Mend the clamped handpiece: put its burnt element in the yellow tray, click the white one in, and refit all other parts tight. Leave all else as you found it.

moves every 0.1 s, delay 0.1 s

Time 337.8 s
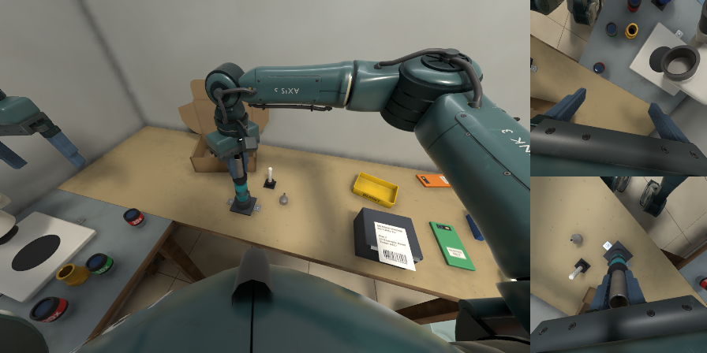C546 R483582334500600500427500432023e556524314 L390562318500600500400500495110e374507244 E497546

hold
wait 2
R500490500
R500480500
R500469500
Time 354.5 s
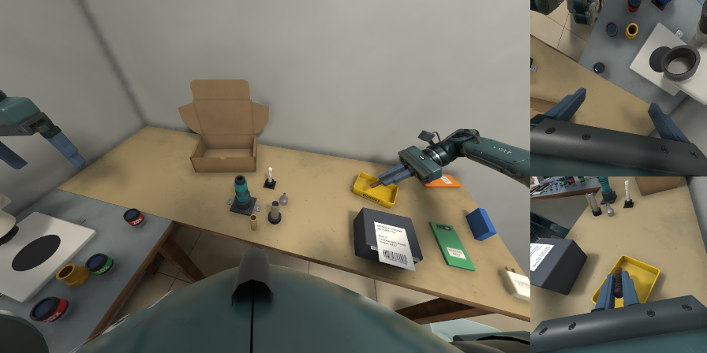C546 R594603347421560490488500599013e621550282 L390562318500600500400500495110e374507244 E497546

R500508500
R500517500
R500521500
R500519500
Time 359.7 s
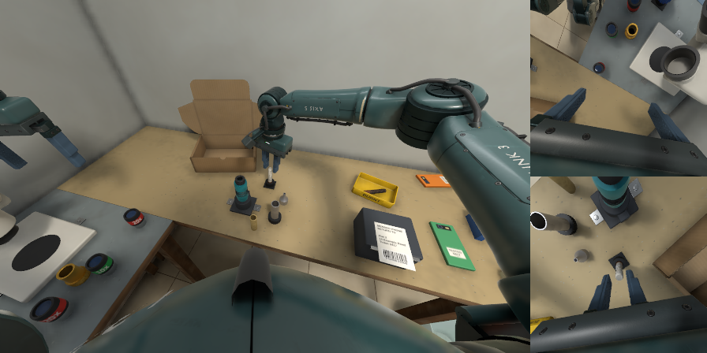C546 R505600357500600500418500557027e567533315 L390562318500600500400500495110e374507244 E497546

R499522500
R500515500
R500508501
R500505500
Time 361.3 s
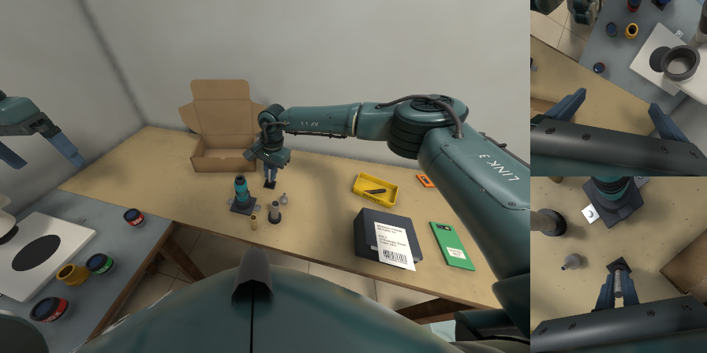C546 R505610357500600500418500557013e565538315 L390562318500600500400500495110e374507244 E497546

R500480501
R500466501500498500500
R499456500500497500500
R497450497500496500500
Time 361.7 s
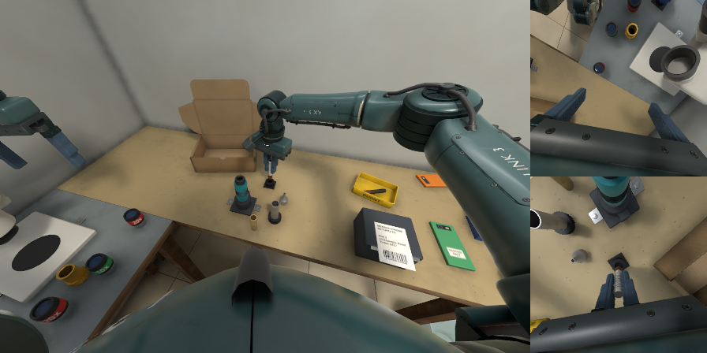C546 R505599357500600500417500555013e566534315 L390562318500600500400500495110e374507244 E497546

R492450492500495500500
R484457483500495500500
R475466474499495500500e488478497
R468477466499495500500
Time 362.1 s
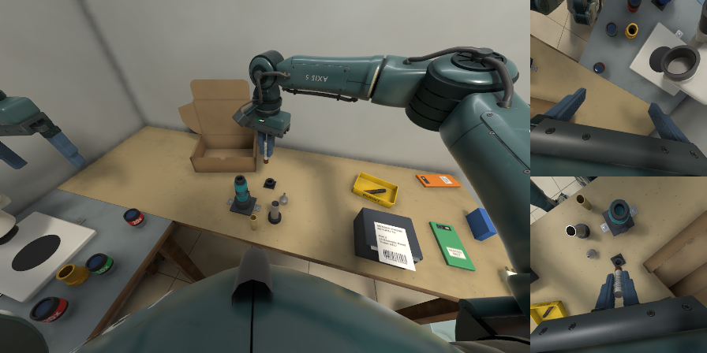C546 R500579351499600500413499549013e566524314 L390562318500600500400500495110e374507244 E497546

R466486463500495500500
R469494466500496500500
R474499472500497500500
R484508484500498500500
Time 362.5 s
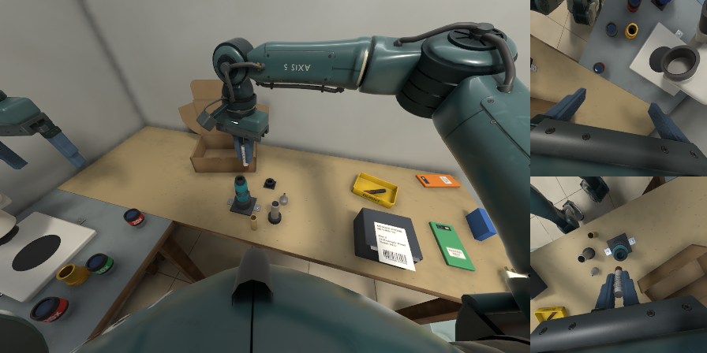C546 R487574336500600500410500543013e559518313 L390563318500600500400500495110e374507244 E497546

R494514494
R499511499499499501500
hold
R500500500
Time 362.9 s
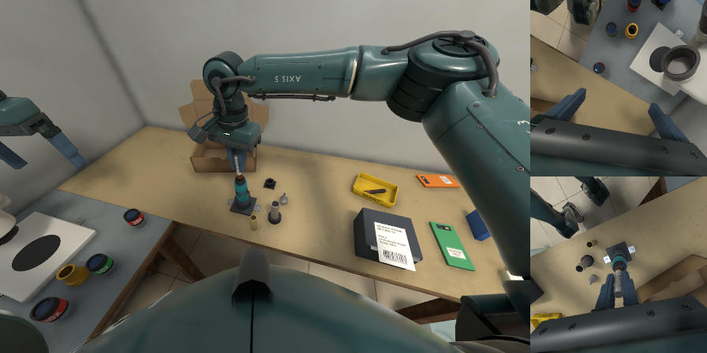C546 R484578333500600500409500541013e556520313 L390563318500600500400500495110e374507244 E497546

hold
R500501500
R500503500
R499505500
R499505500
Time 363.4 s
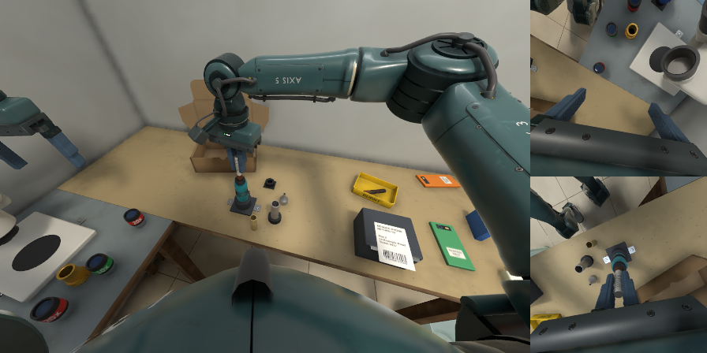C546 R484579334499600500409500541013e556520313 L390563318500600500400500495110e374507244 E497546

R500504500
R500503499
R500502499
hold
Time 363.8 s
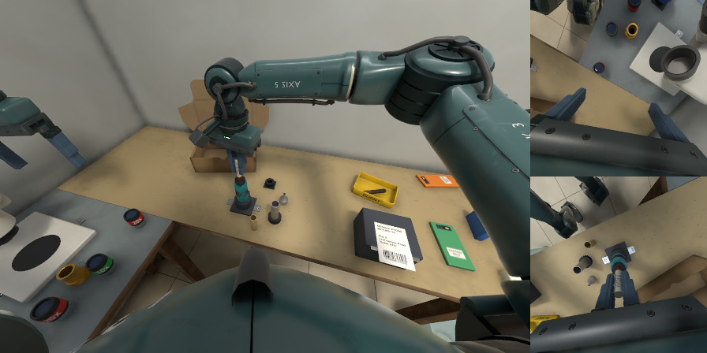C546 R483580334499600500409499541013e556521313 L390563318500600500400500495110e374507244 E497546

hold
R500504499
R500509498
R500511498
R500510498
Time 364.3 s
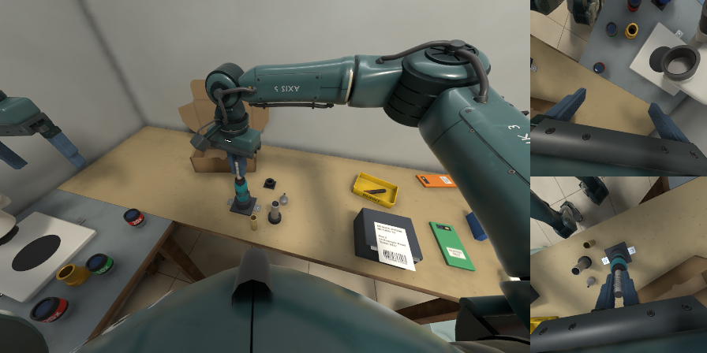C546 R483583334499600501409499541013e556522313 L390563318500600500400500495110e374507244 E497546

hold
R500509498
R500509498
hold
R500508498
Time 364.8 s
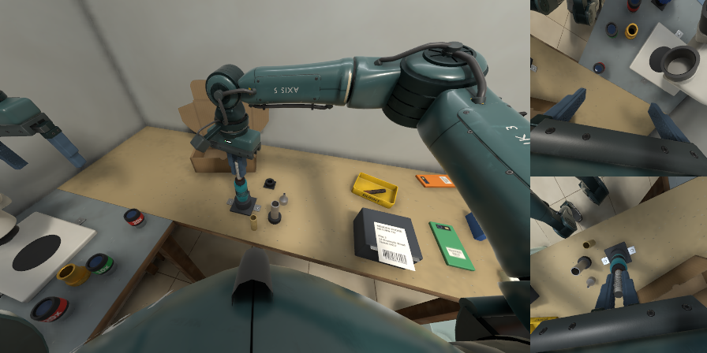C546 R483583334500600500409499542013e556522314 L390563318500600500400500495110e374507244 E497546

R500505498
R500502498499500500513
R500501498
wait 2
R500498500500499500500
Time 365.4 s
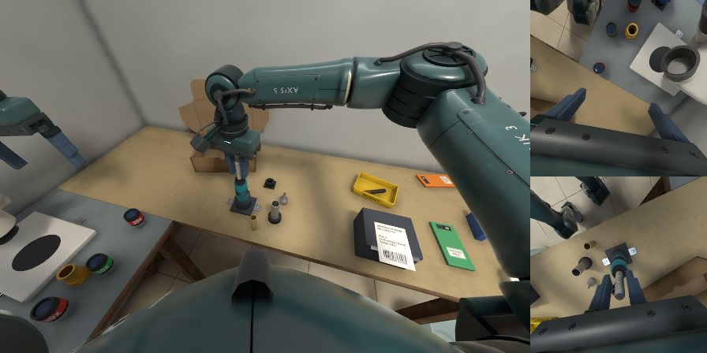C546 R483583333500600500409500541026e556522314 L390563318500600500400500495110e374507244 E497546

R500491500500496500500
R500481501500493500500
R501468500500488500500
R501460498501484500504
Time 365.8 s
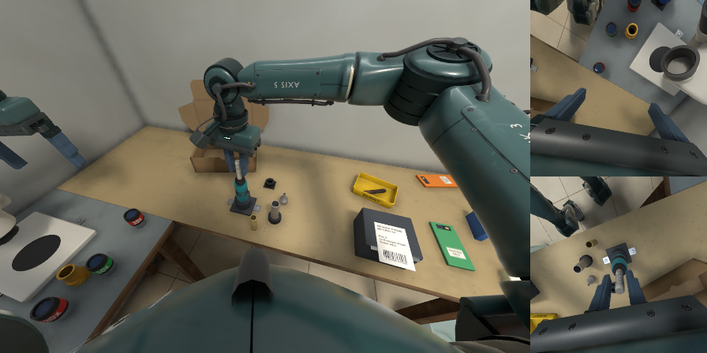C546 R483579333500600499407500536026e556521313 L390563318500600500400500495110e374507244 E497546

R504468492501484500500
R508480484500485500500
R514492473499484500500e519492497
R517499466500483500500
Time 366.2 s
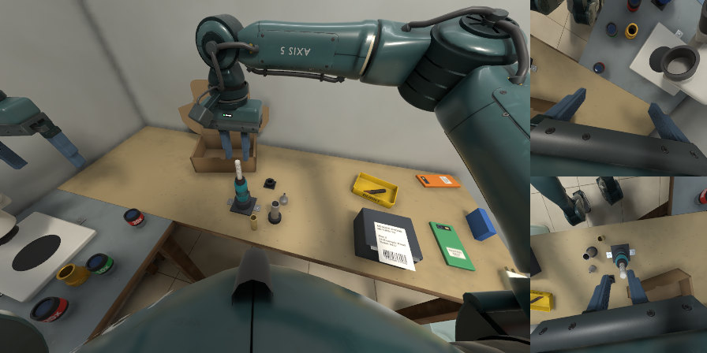C546 R485566330500600500401500513030e559515312 L390563318500600500400500495110e374507244 E497546

R516509468500483500500
R513518474500483500500
R509528483499483500500
R504535491499482500500
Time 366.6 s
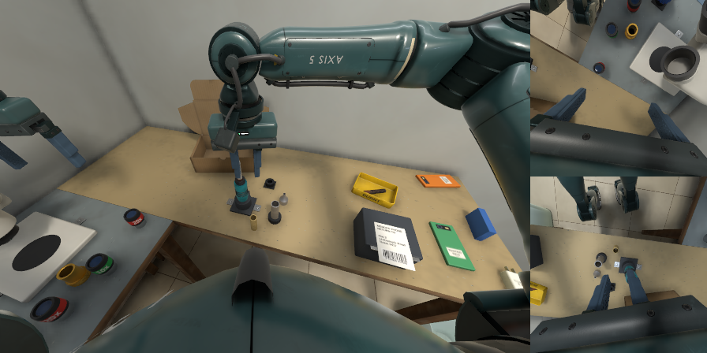C546 R492569317500600501401500487030e567515311 L390563318500600500400500495110e374507244 E497546

R501541496500482500500
R500545498500482500500
R500547499500482500500
R500545500500483500500e497520503
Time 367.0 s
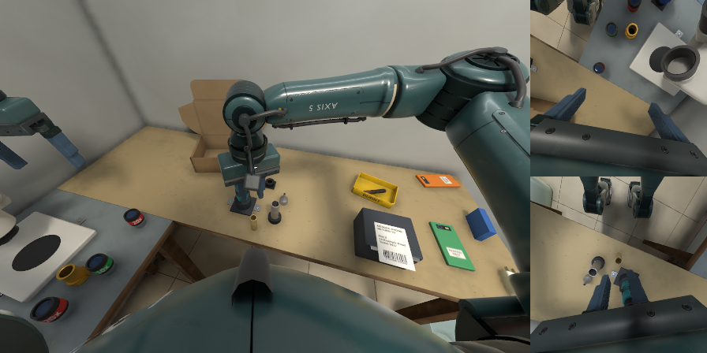C546 R493586314500600500408500461030e568525314 L390563318500600500400500495110e374507244 E497546

R500535500500488500500e498515502
R500524500500493500500
R500512500
R500504500
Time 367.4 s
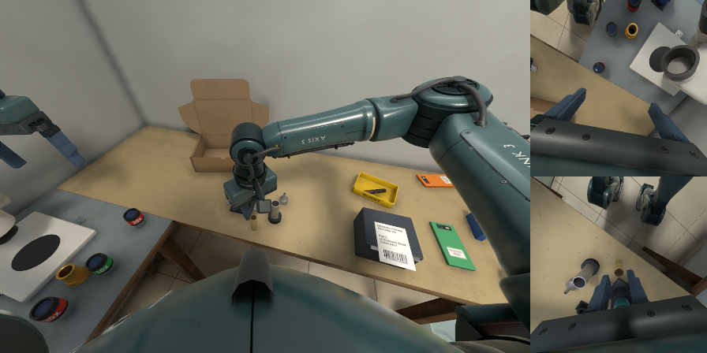C546 R493602314500600500417500444030e567533315 L390562318500600501400500495110e374507244 E497546

R500500500
hold
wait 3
R500509500
R500518500
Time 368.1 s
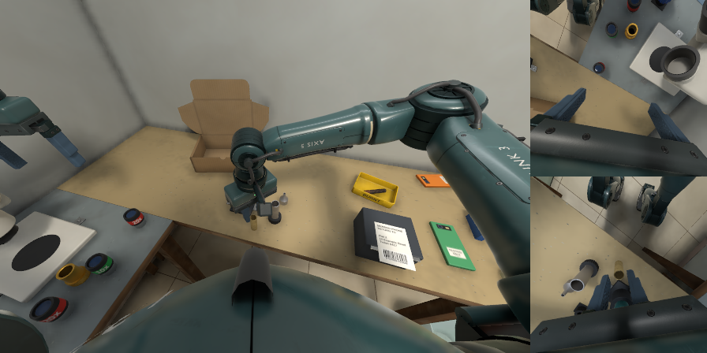C546 R493603314500600500417500444030e567533315 L390562318500600500400500495110e374507244 E497546

R499522500
R499520500
R500513500
R500506500
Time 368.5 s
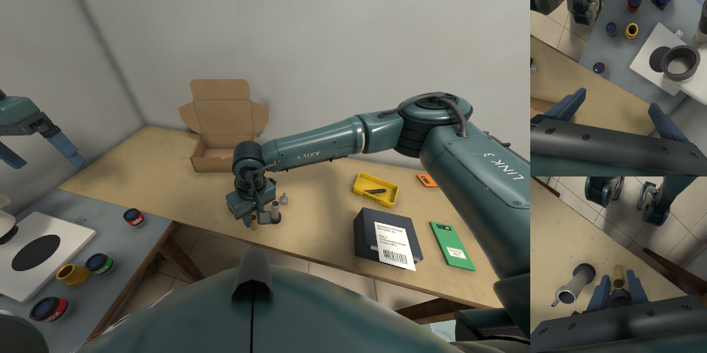C546 R493611314500600500417500444030e566538315 L390562318500600500400500495110e374507244 E497546

hold
hold
R500500500500500500488
hold
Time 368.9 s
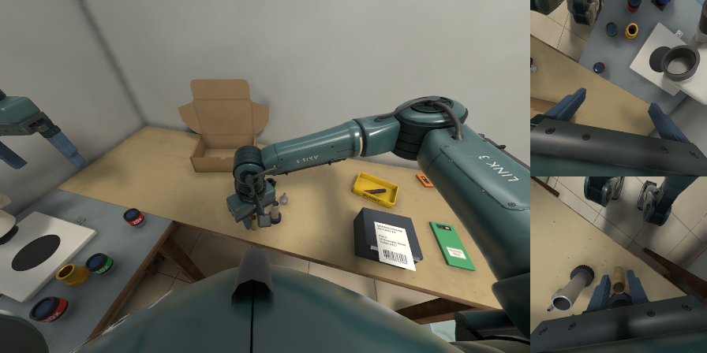C546 R493613314500600500417500444030e566539315 L390562318500600500400500495110e374507244 E497546

hold
hold
R500500500500500500497
hold
hold
R500500500500500500496
R500500500500500500508
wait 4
R500491500
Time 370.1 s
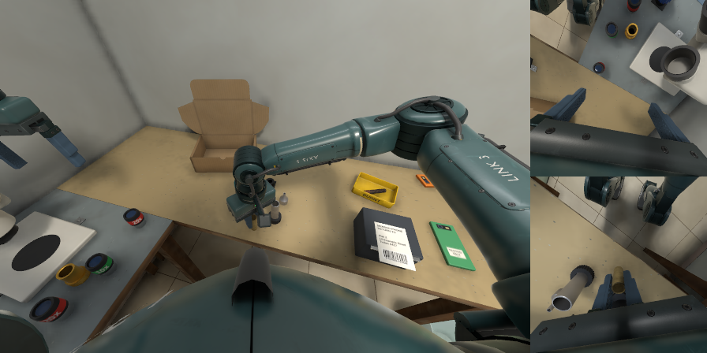C546 R493613314500600500417500444019e566539315 L390562318500600500400500495110e374507244 E497546

R500480500500499500500
R500465501500498500500
R500453501500497500500
R500447500500497500500
